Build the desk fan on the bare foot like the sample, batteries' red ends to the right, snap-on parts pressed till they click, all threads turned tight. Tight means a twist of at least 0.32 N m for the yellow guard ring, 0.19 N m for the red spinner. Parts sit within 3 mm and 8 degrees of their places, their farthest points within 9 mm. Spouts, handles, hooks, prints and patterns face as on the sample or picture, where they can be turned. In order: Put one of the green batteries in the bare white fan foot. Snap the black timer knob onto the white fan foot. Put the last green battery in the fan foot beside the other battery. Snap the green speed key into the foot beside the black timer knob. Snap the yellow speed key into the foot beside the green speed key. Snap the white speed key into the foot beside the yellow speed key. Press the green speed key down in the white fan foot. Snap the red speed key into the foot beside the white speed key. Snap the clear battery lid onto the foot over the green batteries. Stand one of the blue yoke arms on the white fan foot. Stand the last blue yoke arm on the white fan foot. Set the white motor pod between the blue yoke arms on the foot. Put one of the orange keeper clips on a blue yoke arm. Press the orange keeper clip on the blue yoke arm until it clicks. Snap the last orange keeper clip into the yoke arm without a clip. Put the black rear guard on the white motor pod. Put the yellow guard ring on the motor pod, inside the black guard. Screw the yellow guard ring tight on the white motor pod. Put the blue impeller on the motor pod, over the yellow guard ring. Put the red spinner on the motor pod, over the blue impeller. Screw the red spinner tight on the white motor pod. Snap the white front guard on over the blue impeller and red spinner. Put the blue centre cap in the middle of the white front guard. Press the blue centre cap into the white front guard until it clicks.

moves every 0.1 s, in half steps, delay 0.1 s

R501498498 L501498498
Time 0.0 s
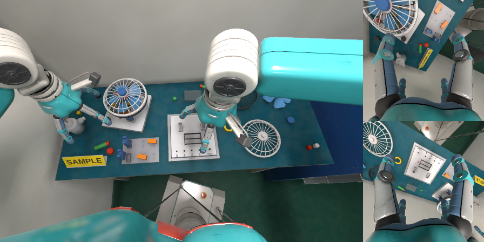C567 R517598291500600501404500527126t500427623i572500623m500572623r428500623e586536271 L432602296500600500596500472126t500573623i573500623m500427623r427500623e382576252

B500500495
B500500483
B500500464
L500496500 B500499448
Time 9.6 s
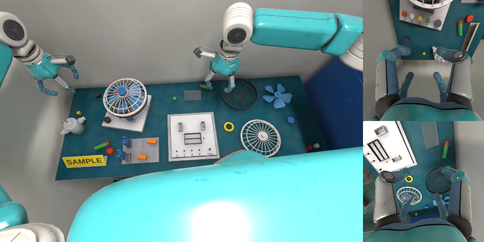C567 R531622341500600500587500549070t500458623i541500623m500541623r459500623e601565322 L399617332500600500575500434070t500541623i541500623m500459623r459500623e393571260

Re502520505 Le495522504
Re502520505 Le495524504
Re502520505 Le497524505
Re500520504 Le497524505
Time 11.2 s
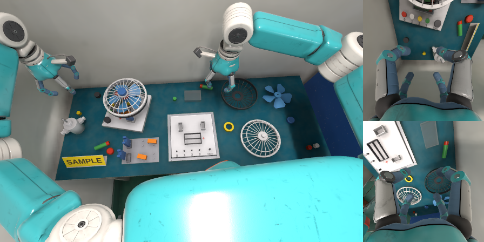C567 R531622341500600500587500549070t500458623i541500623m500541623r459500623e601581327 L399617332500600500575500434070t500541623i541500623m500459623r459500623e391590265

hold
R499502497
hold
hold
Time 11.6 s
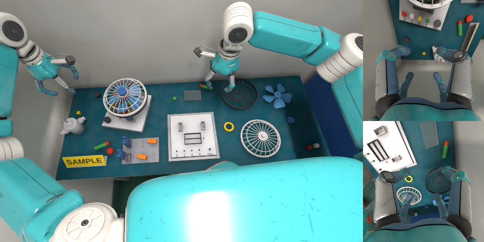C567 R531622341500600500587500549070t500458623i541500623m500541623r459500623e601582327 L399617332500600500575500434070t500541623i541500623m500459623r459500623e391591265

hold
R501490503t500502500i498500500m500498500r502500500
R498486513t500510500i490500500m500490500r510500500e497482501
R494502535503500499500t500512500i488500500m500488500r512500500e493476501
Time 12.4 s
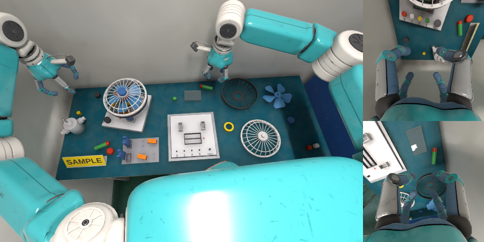C567 R529627352500600503587498549044t500472623i529500623m500529623r471500623e597581327 L399617332500600500575500434070t500541623i541500623m500459623r459500623e391591265

R502610532518500500500t500511497i485500495m500485495r515500495
R502608519513500500500t500495502i506500503m500506503r494500503
R502596514509500500500t500495502i506500503m500506503r494500503
R500566509i509500504m500509504r491500504
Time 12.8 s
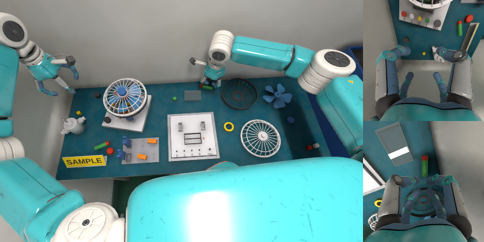C567 R529652361501599514587492549027t500478621i519500620m500519620r481500620e595593326 L399617332500600500575500434070t500541623i541500623m500459623r459500623e391591265

R500540504
R500516500t500499501
hold
hold
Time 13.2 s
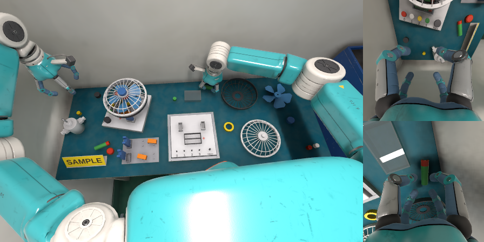C567 R529660363501599515587492549038t500474623i526500623m500526623r474500623e594599325 L399617332500600500575500434070t500541623i541500623m500459623r459500623e391591265

R501498498
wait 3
R499502502
R500510504502500501500
R499522506
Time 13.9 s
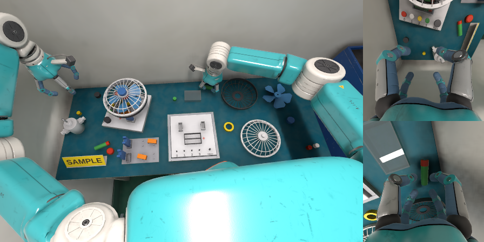C567 R529660363501599515587492549038t500474623i526500623m500526623r474500623e594599324 L399617332500600500575500434070t500541623i541500623m500459623r459500623e391591265

R501530507
R500526504
R499516502t500503500i497500500m500497500r503500500
R500506500t500506498i492500497m500492497r508500497
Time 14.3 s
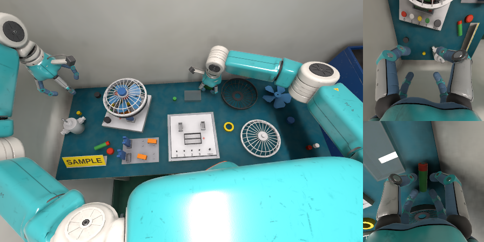C567 R529667365501599516587492549038t500474623i526500623m500526623r474500623e592602324 L399617332500600500575500434070t500541623i541500623m500459623r459500623e391591265

Rt500503500i497500500m500497500r503500500
R501498498500502500500t500506498i491500497m500491497r509500497
Rt500499501i502500501m500502501r498500501
R499498497496500500500
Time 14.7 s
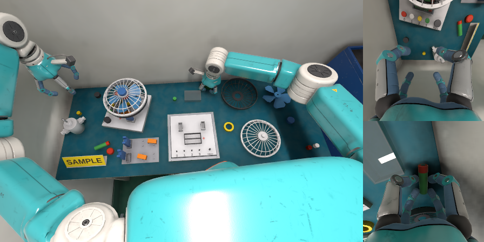C567 R529668365501599516587492548028t500479622i520500622m500520622r480500622e592603323 L399617332500600500575500434070t500541623i541500623m500459623r459500623e391591265

R497500496489500499500t500497501m500504501r496500501
R496500498487500498500t500499500r498500501
R496500495487500498500t500504500i497500500m500496500r504500500
Rt500505500i496500500
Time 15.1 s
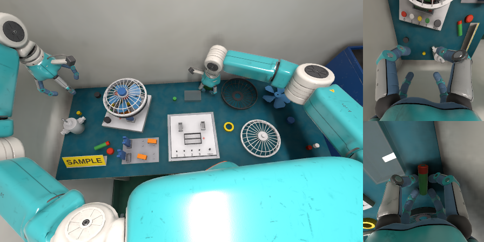C567 R528668364501600510587494548032t500477623i522500623m500523623r477500623e589603323 L399617332500600500575500434070t500541623i541500623m500459623r459500623e391591265

Rt500505500i495500500m500495500r505500500
Rt500505498i492500497m500492497r508500497
Rt500517490i476500486m500476486r524500486
Rt500525483i465500474m500465474r535500474
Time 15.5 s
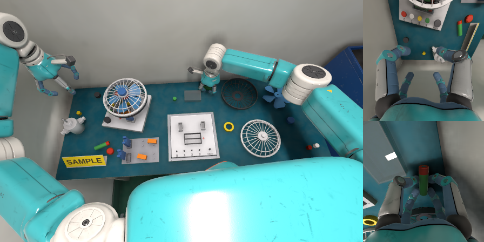C567 R528669364502600506587495549024t500481623i519500623m500519623r481500623e588603323 L399617332500600500575500434070t500541623i541500623m500459623r459500623e391591265

Rt500522486i469500478m500469478r531500478
Ri470500479m500470479r530500479
Ri469500478m500469478r530500478
Rt500522486r531500478
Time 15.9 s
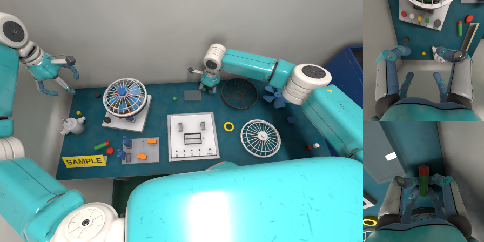C567 R528669364502600507587495549021t500483622i518500622m500517622r483500622e588603323 L399617332500600500575500434070t500541623i541500623m500459623r459500623e391591265

hold
hold
hold
R500496500
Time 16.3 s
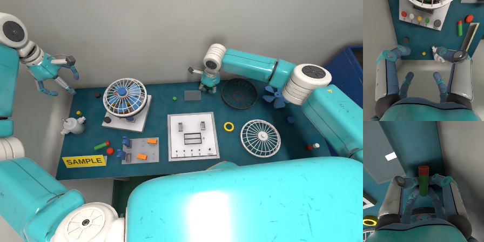C567 R528669364502600507587495549021t500483622i518500622m500517622r483500622e588603323 L399617332500600500575500434070t500541623i541500623m500459623r459500623e391591265

hold
R499494497
hold
hold
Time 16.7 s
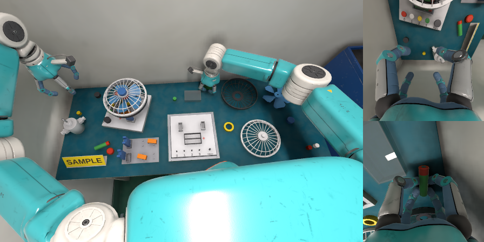C567 R528668364502600506587495549021t500483622i518500622m500517622r483500622e588603323 L399617332500600500575500434070t500541623i541500623m500459623r459500623e391591265

hold
R501484498
R499468497500498500500
R496450489500490500500
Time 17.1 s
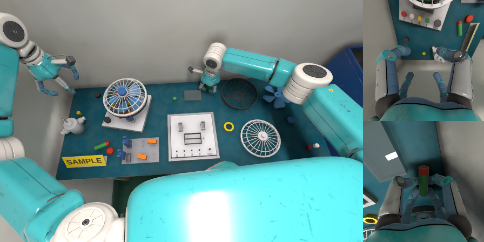C567 R528666364502600507587495549021t500483622i518500622m500517622r483500622e588603323 L399617332500600500575500434070t500541623i541500623m500459623r459500623e391591265

R495440479498480499500e513466509
R490450466499462497500e514470507
R486466452499442497500e508482506
R483482449497432496500e505490503
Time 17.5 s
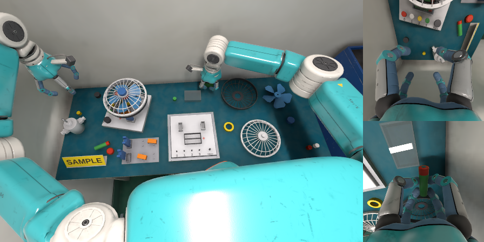C567 R526656359501600506575495566021t500483622i518500622m500517622r483500622e591597325 L399617332500600500575500434070t500541623i541500623m500459623r459500623e391591265

R485488454497428496500
R486492457497426496500
R487494460497428496500
R488494462497428496500
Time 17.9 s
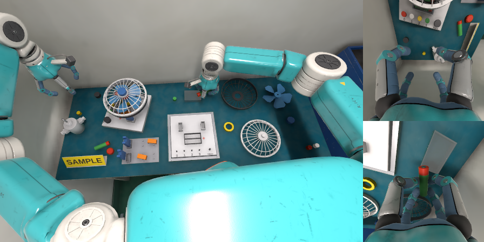C567 R523655350501600505536495593021t500483622i518500622m500517622r483500622e591595325 L399617332500600500575500434070t500541623i541500623m500459623r459500623e391591265

R487496464496426498500
R489496465498426499500e495492502
R488498467499426497500e493490501
R489496468499426497500e493492501
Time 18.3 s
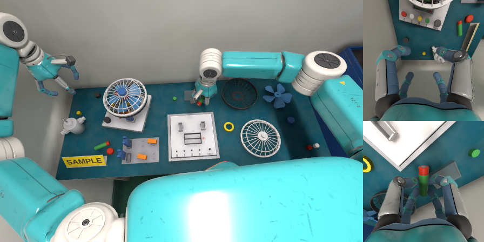C567 R520654342501600504476496597021t500483622i518500622m500517622r483500622e591594325 L399617332500600500575500434070t500541623i541500623m500459623r459500623e391591265

R489496468496428498500e496494500
R491496469498428499500
R489496468498426499500
R489496468499426497500
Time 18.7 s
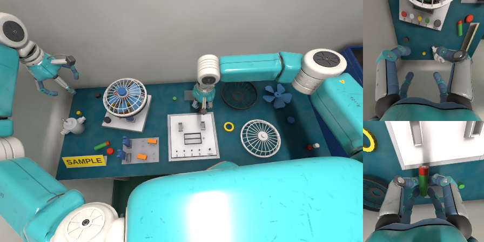C567 R518654335500600503429498570021t500483622i518500622m500517622r483500622e589593325 L399617332500600500575500434070t500541623i541500623m500459623r459500623e391591265

R489496468499428497500
R488498467498426499500
R488498467498426499500
R489496465498428499500
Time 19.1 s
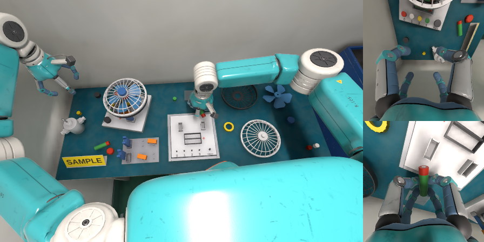C567 R515654329500600502403500523021t500483622i518500622m500517622r483500622e587592325 L399617332500600500575500434070t500541623i541500623m500459623r459500623e391591265

R488496462498428499500e485490499
R487496460498426499500e485490499
R486496457500426500500e483494498
R483498453499426502500e479496496
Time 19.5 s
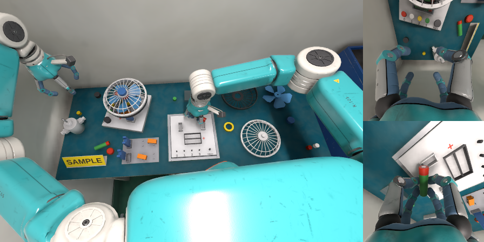C567 R512654321501600501405501469021t500483622i518500622m500517622r483500622e584590325 L399617332500600500575500434070t500541623i541500623m500459623r459500623e391591265

R482498446497430501500
R479500435498442499500
R476504432500458500500
R483508449500478500500
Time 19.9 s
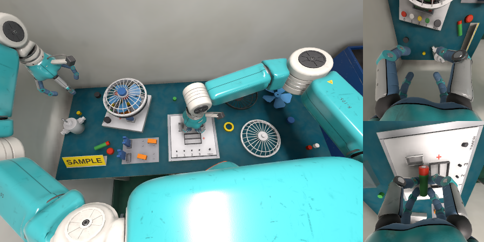C567 R508655308500600500429500429021t500483622i518500622m500517622r483500622e579590324 L399617332500600500575500434070t500541623i541500623m500459623r459500623e391591265

R491512473
R497508487500500500500
hold
R499498497
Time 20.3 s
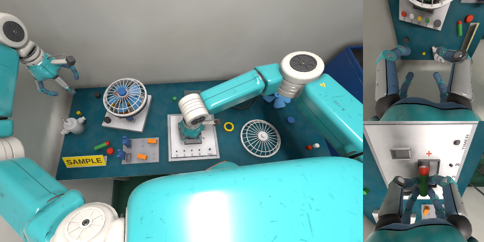C567 R506657303500600500434500425021t500483622i518500622m500517622r483500622e575592322 L399617332500600500575500434070t500541623i541500623m500459623r459500623e391591265

hold
hold
hold
hold
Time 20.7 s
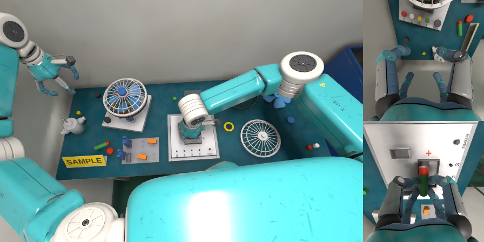C567 R506657303500600500434500425021t500483622i518500622m500517622r483500622e575592322 L399617332500600500575500434070t500541623i541500623m500459623r459500623e391591265

R501498498
R500502500
R500506500501498503500i468500477m501469478
R499508497m501469478
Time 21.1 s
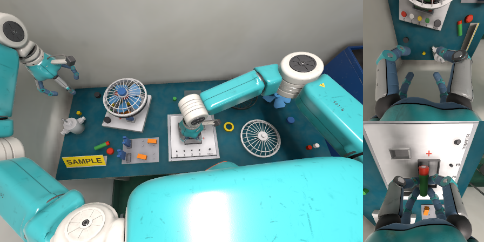C567 R506658303500600500434500425021t500483622i518500622m500517622r483500622e575592322 L399617332500600500575500434070t500541623i541500623m500459623r459500623e391591265

R501508498m501469478
R501508498m501469478
R501506498m501469478
R499506497m501469478
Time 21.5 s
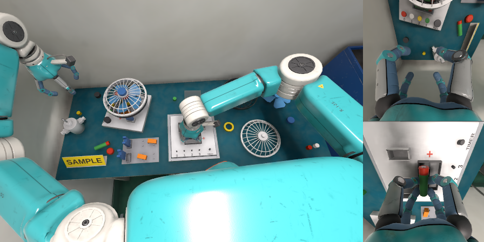C567 R506660303499600501434500424021t500483622i518500622m500517622r483500622e575594322 L399617332500600500575500434070t500541623i541500623m500459623r459500623e391591265

R499506497m501469478
R501508498m501469478
R500508500m501469478
R500506500m501469478
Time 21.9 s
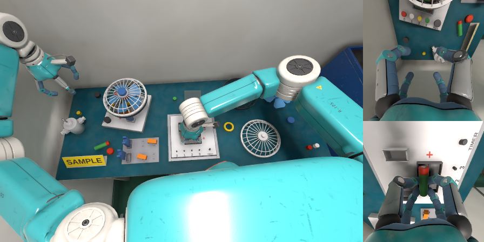C567 R506662303499600501434500424021t500483622i518500622m500517622r483500622e575595322 L399617332500600500575500434070t500541623i541500623m500459623r459500623e391591265

R501496498i468500476m501468477
Rm502468477
R500498500m502468477
Rm502468477
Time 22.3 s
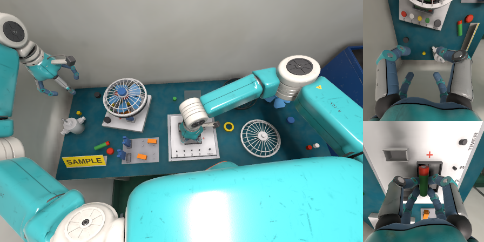C567 R506662303499600501434500424020t500484622i517500622m500517622r483500622e575595322 L399617332500600500575500434070t500541623i541500623m500459623r459500623e391591265

Rm502468477
Rm502468477
Rt500512494i482500491m501482491r517500491
Rt500499500i499500500m500499500r501500500
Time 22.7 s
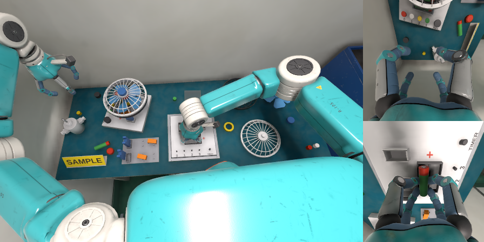C567 R506662303499600501434500424020t500484622i517500622m500517622r483500622e575595322 L399617332500600500575500434070t500541623i541500623m500459623r459500623e391591265

Rt500499500i501500500m500501500r499500500
Rt500498500i502500500m500502500r498500500
Rt500497499i503500499m500503499r497500499
Rt500494500i505500500m500505500r494500500
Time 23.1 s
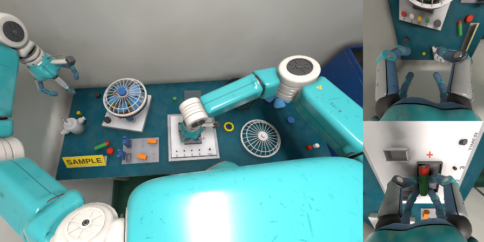C567 R506662303499600501434500424026t500481622i520500623m500520623r481500622e575595322 L399617332500600500575500434070t500541623i541500623m500459623r459500623e391591265

Rt500493501i506500500m500506500r493500501
Ri504500501r494500501
hold
Rm500501501
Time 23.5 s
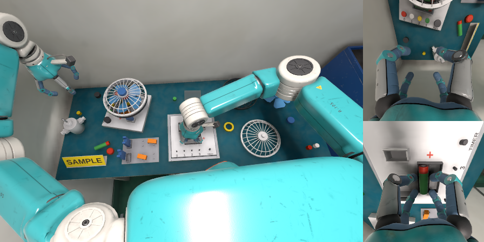C567 R506662303499600501434500424038t500474622i526500623m500526622r475500623e575595322 L399617332500600500575500434070t500541623i541500623m500459623r459500623e391591265

hold
R501496498
R501490498
R500482500
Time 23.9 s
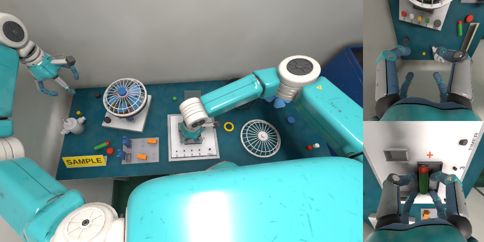C567 R506662303499600501434500424040t500474623i527500623m500527623r473500623e575595322 L399617332500600500575500434070t500541623i541500623m500459623r459500623e391591265

R500480500500508500500
R501482498500524500500
R502486496500540500500
R502490496500550500500
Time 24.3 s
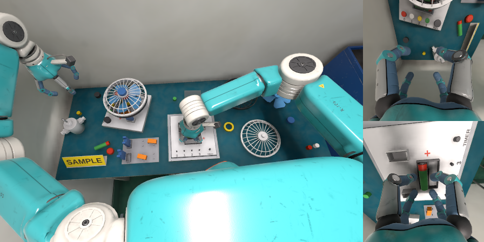C567 R506658303499600501426500433040t500474623i527500623m500527623r473500623e575593322 L399617332500600500575500434070t500541623i541500623m500459623r459500623e391591265

R504492497500554500500
R504494500500556500500
R506496501500554500500
R507498499498548499500
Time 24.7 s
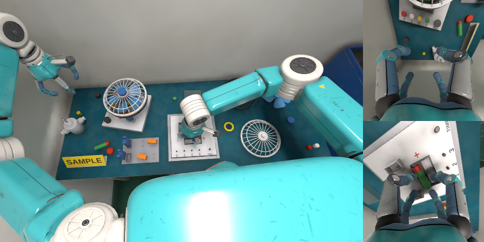C567 R507657303499600501406499467040t500474623i527500623m500527623r473500623e576595322 L399617332500600500575500434070t500541623i541500623m500459623r459500623e391591265

R505498498498540499500
R505496498500526500500
R504496500500514500500
hold
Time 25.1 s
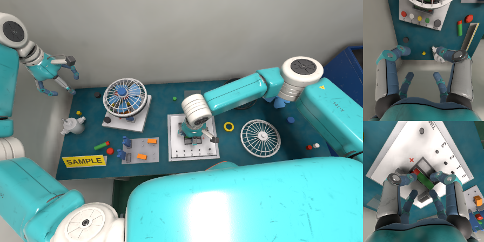C567 R508657303499600501400499490040t500474623i527500623m500527623r473500623e577596322 L399617332500600500575500434070t500541623i541500623m500459623r459500623e391591265

hold
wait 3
R499500497
R499504497
R501508498
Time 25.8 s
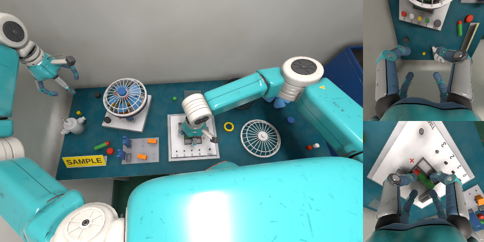C567 R508657303499600500400499493040t500474623i527500623m500527623r473500623e578596322 L399617332500600500575500434070t500541623i541500623m500459623r459500623e391591265

R503508499
R503510499
R503510499
R503512499
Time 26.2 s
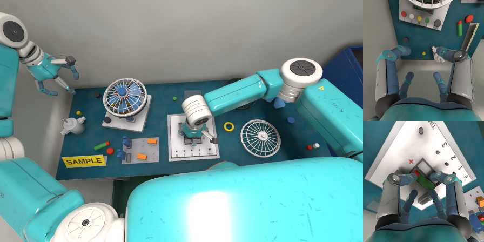C567 R508659303499600500400499493040t500474623i527500623m500527623r473500623e578597322 L399617332500600500575500434070t500541623i541500623m500459623r459500623e391591265

R503514499
R504518500t500500501
R504522500t500499501i499500500m500499500r501500500
R504526500t500503499i493500498m500493498r506500498
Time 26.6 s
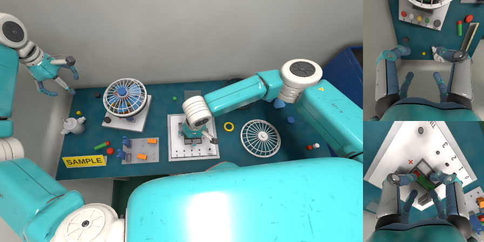C567 R508660303499600501400499492040t500474622i527500623m500527623r473500623e578598322 L399617331500600500575500434070t500541623i541500623m500459623r459500623e391591265

R504530500t500506498i488500496m500488496r511500496
R504532500500500500500t500509498i486500494m500485495r514500495
Ri488500495m500488497r512500496
R497496501i495500498m500495499r506500498
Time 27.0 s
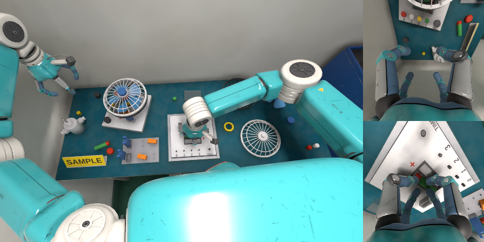C567 R509661303500600501400500493020t500481617i514500619m500515618r484500619e578598322 L399617331500600500575501434070t500541623i541500623m500459623r459500623e391591265

R496494498499500502500i499500500m500499501
hold
Rt500501500
R501498498
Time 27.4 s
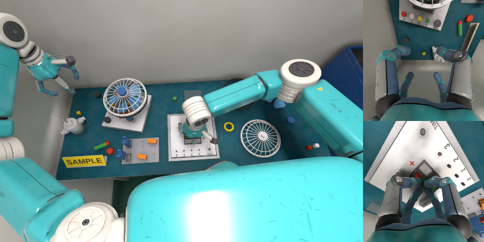C567 R509660304500600501400500493015t500484619i511500618m500512618r488500618e578598322 L399617332500600500575500434070t500541623i541500623m500459623r459500623e391591265

hold
Rt500487505i515500505m500515505r485500505
Rt500485505
Rt500483505r488500504
Rt500486504i506500502m500508502
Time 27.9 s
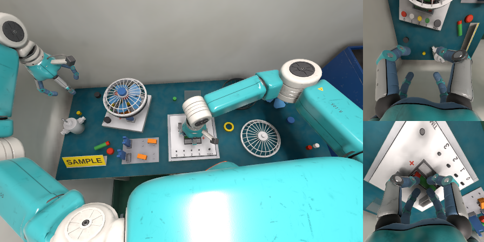C567 R508660303499600501400499493028t500479621i521500621m500520621r479500621e578598322 L399617332500600500575500434070t500541623i541500623m500459623r459500623e391591265

R505500498t500486503i505500501m500509502r496500501 L500496500t500492500i492500500m500508500r508500500
R509492500t500487503m500508502 L500488504t500488500i488500500m500512500r512500500
R521480499t500499500i502500500m500507501 L495488518t500488500i488500500m500512500r512500500e504478511
R544468502t500506499m500503500 L488502537t500497499i496500499m500504499r504500499e509470522
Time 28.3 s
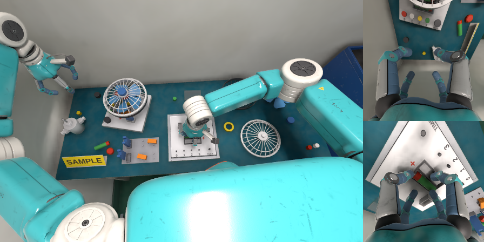C567 R509659303500600501400500493052t500464625i528500623m500529623r472500623e579598322 L399616332500600500575500434057t500535623i536500623m500464623r464500623e391591266

R568458503t500512499i495500500m500494500r505500500 L483524556t500486495i481500493m500519493r519500493e518476531
R589450507t500513499m500492500 L480548571503500499500t500497500i497500500m500503500r503500500e527488545
R601446509500502500500t500507499i495500500m500494500r505500500 L480568566t500489497i484500495m500516495r516500495e531510545
R605444506t500505500i495500500m500494500r504500500 L488588546504500502500t500503502i504500503m500496503r496500503e524534528
